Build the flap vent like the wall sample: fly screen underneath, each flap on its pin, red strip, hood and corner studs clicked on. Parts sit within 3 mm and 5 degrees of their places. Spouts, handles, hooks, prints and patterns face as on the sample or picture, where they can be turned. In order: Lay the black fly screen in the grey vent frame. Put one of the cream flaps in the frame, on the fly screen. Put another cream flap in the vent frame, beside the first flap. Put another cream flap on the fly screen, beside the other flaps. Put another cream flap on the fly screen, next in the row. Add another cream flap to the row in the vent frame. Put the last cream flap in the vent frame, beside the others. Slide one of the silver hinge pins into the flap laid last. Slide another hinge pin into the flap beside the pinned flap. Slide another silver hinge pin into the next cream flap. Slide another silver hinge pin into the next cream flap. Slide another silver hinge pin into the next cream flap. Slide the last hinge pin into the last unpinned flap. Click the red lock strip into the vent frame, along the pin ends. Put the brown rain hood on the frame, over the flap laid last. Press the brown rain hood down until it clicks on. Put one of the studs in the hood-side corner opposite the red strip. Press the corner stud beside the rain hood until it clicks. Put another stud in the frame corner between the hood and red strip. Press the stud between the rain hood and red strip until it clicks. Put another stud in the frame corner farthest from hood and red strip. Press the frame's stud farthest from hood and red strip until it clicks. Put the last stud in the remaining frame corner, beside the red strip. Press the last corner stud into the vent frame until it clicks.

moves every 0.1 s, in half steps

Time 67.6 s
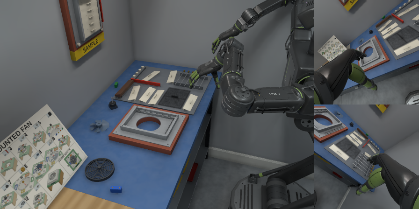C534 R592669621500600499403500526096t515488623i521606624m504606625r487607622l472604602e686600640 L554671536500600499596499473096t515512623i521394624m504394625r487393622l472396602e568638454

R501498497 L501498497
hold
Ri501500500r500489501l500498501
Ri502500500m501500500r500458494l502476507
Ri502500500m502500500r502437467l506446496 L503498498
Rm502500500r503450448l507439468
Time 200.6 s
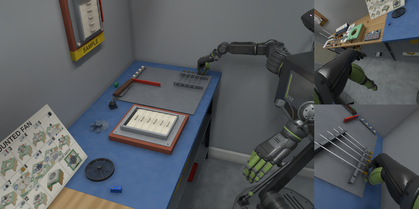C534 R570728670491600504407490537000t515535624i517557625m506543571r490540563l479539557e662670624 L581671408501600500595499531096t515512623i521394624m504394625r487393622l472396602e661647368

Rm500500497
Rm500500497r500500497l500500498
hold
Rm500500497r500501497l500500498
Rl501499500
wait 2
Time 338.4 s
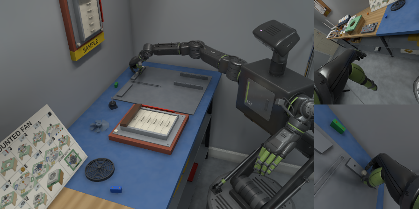C534 R464727681508596528407497536012t515527624i515566625m507543574r490540566l479540559e557674643 L596686429501600500589500545096t515512623i521394624m504394625r487393622l472396602e679670405

Rt500504500i500495500
Rt500504500i500495500
Ri500495500
Rt500501500i500498500
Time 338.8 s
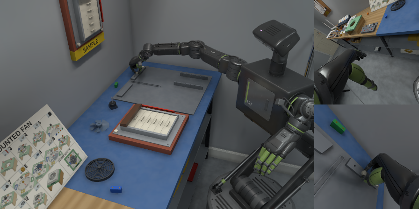C534 R464727681508596528407497536006t515531625i515561626m507543574r490540566l479540559e557674643 L596686429501600500589500545096t515512623i521394624m504394625r487393622l472396602e679670405

Rt501505498i501495498m500500499r500500499
Rt501509497i502491496m500500497r500500497l500500498
Rt501511497i502489496l501500497
Rm500500497r500500497
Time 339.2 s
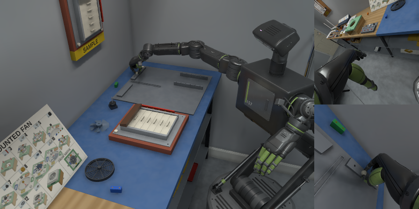C534 R464727681508596528407497536005t515532624i516561625m507543572r490540564l479540557e557674643 L596686429501600500589500545096t515512623i521394624m504394625r487393622l472396602e679670405

Rm500500497r500500497l501501498
Rm500500497r500500497l500500498
Rm500500497r500500497l500500498
hold
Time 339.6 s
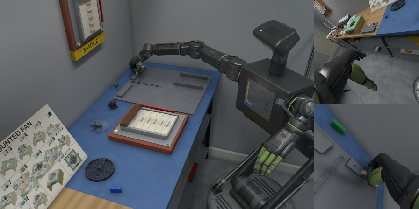C534 R464727681508596528407497536004t515533624i516561625m507544568r490540560l479540554e557674643 L596686429501600500589500545096t515512623i521394624m504394625r487393622l472396602e679670405

Rm500500497r500501497l500501498
R501488497
R501472497m500500497l500501498
R502458482502496499500m500500497r499501498l500501498
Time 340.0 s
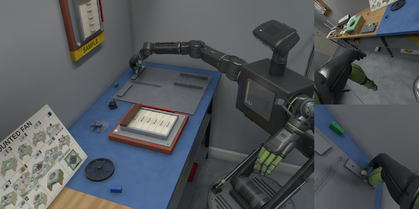C534 R464724680508596528407497536004t515533624i516560625m507544565r490541557l478541552e558674643 L596686429501600500589499545096t515512623i521394624m504394625r487393622l472396602e679670405

R503452453502488499500
R504458426500480500500
R506472407500474500500m500501499r500502499
R508484399500470500500
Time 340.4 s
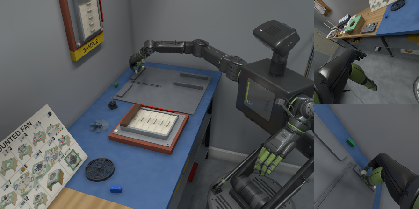C534 R465716664503595530402497520005t515533624i516560625m507544563r490542556l478542551e563674646 L596686429501600500589499545096t515512623i521394624m504394625r487393622l472396602e679670405

R508488395499468498500
R507488393499470498500
R508488395497470499500
R506488396497470499500
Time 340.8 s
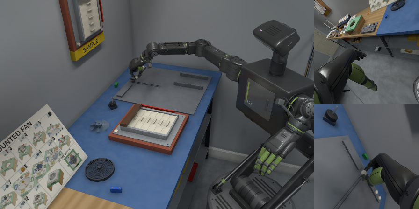C534 R467714644497595530400497500005t515533624i516560625m507545563r490543555l478542551e566675648 L596686429501600500589499545096t515512623i521394624m504394625r487393622l472396602e679670405

R506486396500470500500
R506486396500470500500
R506486396499470498500
R506488396499470498500
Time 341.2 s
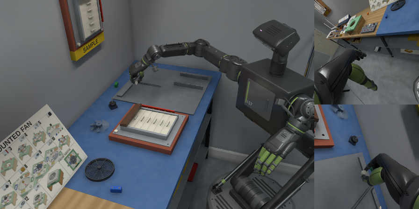C534 R468711618490595528403497474005t515533624i516560625m507545563r490543555l478542551e563674647 L596686429501600500589500545096t515512623i521394624m504394625r487393622l472396602e679670405

R506488396500470500500
R507486397498470501500
R507486397497470499500
R507488397499470498500
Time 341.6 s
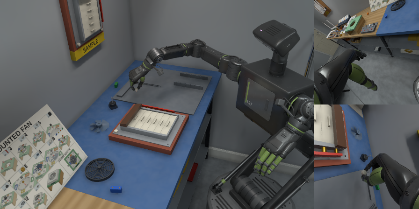C534 R469709599484596525411497455005t515533624i516560625m507545563r490543555l478542551e558673644 L596686429501600500589500545096t515512623i521394624m504394625r487393622l472396602e679670405

R507490397500470500500e465486475 Le500502500
R508506409500472500500
R505528430498478501500
R503546457500488500500
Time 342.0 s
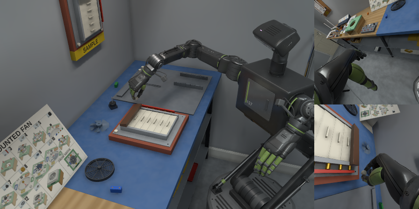C534 R471712578479595521422497437005t515533624i516560625m507545563r490543555l478542551e551671639 L596686429501600500589499545096t515512623i521394624m504394625r487393622l472396602e679670405

R501544483500494500500
R501532497
R501514502
hold
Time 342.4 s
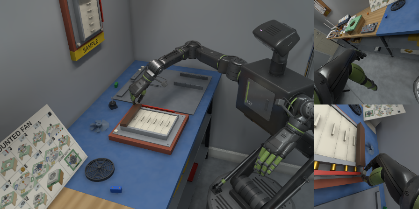C534 R471718577479595521423497436005t515533624i516560625m507545563r490543555l478542551e550672638 L596686429501600500589499545096t515512623i521394624m504394625r487393622l472396602e678670405

R500498500
hold
hold
hold
R501498502
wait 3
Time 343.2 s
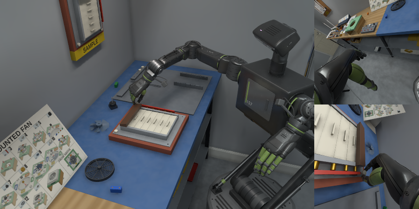C534 R471718577479596521423497436005t515533624i516560625m507545563r490543555l478542551e550672638 L596686429501600500589499545096t515512623i521394624m504394625r487393622l472396602e678670405

R500502500498502501500
R498506501
R498508501
R497506502t502510497
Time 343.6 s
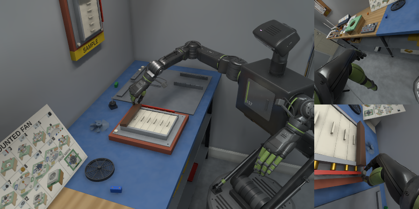C534 R470720577479596521422496437005t515533624i516560625m507545563r490543555l478542551e551672638 L596686429501600500589499545096t515512623i521394624m504394625r487393622l472396602e678670405

hold
R497500499
hold
R500500500
hold
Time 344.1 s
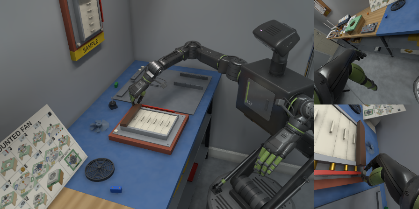C534 R470720578479596521422496437005t516533624i516560625m507545563r490543555l478542551e550672638 L596686429501600500589499545096t515512623i521394624m504394625r487393622l472396602e678670405

hold
R499500498
R497502499
R496504501
R496504501
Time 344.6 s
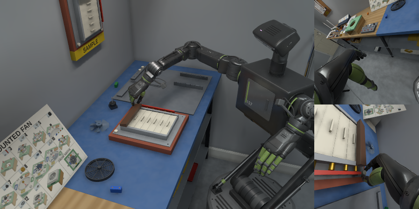C534 R469721578479596521422496437005t516533624i516560625m507545563r490543555l478542551e550672638 L596686429501600500589499545096t515512623i521394624m504394625r487393622l472396602e678670405

R496502501
R498502501
R500502500
hold
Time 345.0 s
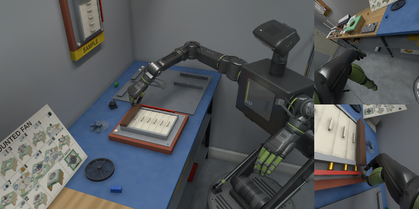C534 R468722578479596521422496437005t516533624i516560625m507545563r490543555l478542551e550673638 L596686429501600500589499545096t515512623i521394624m504394625r487393622l472396602e678670405

R502502499
R502504499
hold
R500502500
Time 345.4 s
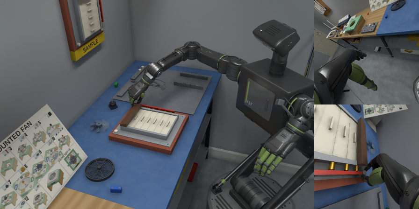C534 R469723578479596521422496437005t516533624i516560625m507545563r490543555l478542551e550673638 L596686429501600500589499545096t515512623i521394624m504394625r487393622l472396602e678670405

hold
hold
hold
R502500499t500505499i500495499
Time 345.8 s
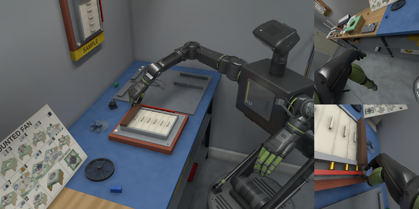C534 R468723578479596521422496437005t516533624i516560625m507545563r490543555l478542551e550673638 L596686429501600500589499545096t515512623i521394624m504394625r487393622l472396602e678670405

Rt500501500i500499500
R500496500t500498500i500502500
R500490500t500496500i500504500
R502484499t500496500
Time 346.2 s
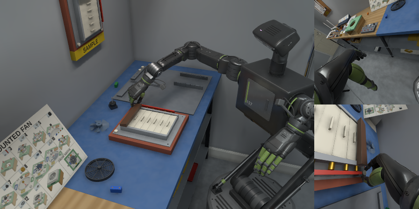C534 R468722578479596521422497437010t516530624i515564626m507545563r490543555l478542551e550673638 L596686429501600500589499545096t515512623i521394624m504394625r487393622l472396602e678670405

R503482501499500498500i500503500m500500501r500499501l500500501
R507484507496500491500t500498500i500502500m500499505r500498504l500498504
R513488513494502483500m500498507l500499503
R516494513492502481500i500501500m499498507r500499507l501498505
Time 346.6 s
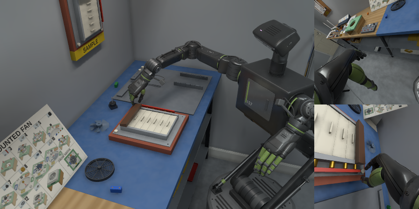C534 R471719579487598517422501438012t515527624i515567626m507543568r490541559l478540554e550672638 L596686429501600500589499545096t515512623i521394624m504394625r487393622l472396602e678670405

R515500512492500481500t500499500m499500505r500499505l501500503
R509506506495500489500m499501504r500500504l500500503
R501512502m500500502r500500502l500500502
R500516500m500500502r500500502
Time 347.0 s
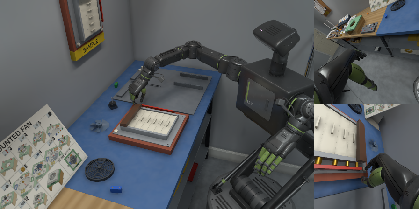C534 R472720580493599514422503437013t515527624i516566625m506543573r490541564l478540558e551672639 L596686429500600500589500545096t515512623i521394624m504394625r487393622l472396602e678670405

R501522502i499501500
R501530502m500501501l501500501
R502534503i500503500
R505538504i500504501
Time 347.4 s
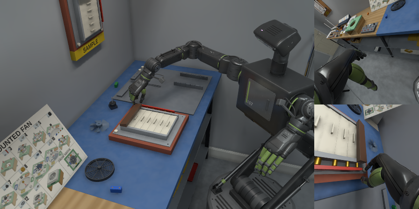C534 R472721580491599513422501438012t515527624i515564624m506543574r490541566l479540559e551673639 L597686429500600500589500545096t515512623i521394624m504394625r487393622l472396602e679670405

R505542504i500505502
R505544504i499505503
R505546504i499507503
R505540504i499508503
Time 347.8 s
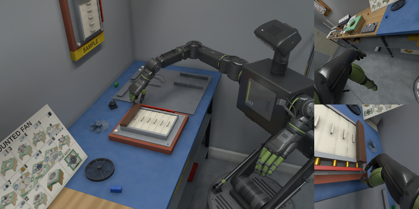C534 R472721580490599512422499438012t515527624i515563624m506544574r490541566l479540559e551673639 L597686429500600500589500545096t515512623i521394624m504394625r487393622l472396602e678670405

R506534506i499509503
R505524504i499510503
R503514505i499510503
R502508503i500510502
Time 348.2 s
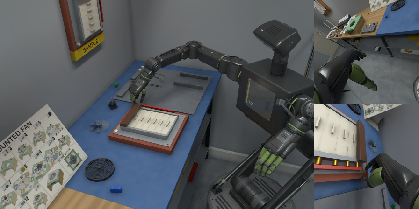C534 R473720580492599513422502438013t515527624i515566626m506544574r490541566l479540559e551673639 L597686429500600500589500545096t515512623i521394624m504394625r487393622l472396602e678670405

R501502502i500510502
R500502500
R499502498
Ri499505500
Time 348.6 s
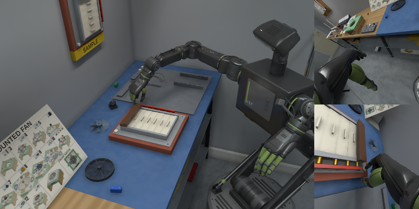C534 R473720581493599514422504438015t515527624i515571627m506544574r490541566l479540559e551673639 L596686429500600500589500545096t515512623i521394624m504394625r487393622l472396602e678670405

hold
R497502499i499503499
R498488501i499502500
R500470500i500498499
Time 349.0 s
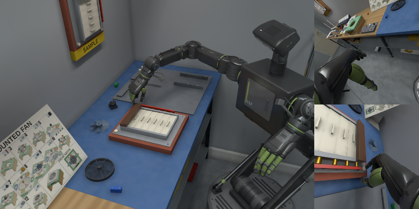C534 R472718581494599515422504438017t515526624i514574626m506544574r490541566l479540559e551672639 L596686429501600500589499545096t515512623i521394624m504394625r487393622l472396602e679670405

R501448497i501495499
R501438497i501495499
R500444500
R500460500i500498500
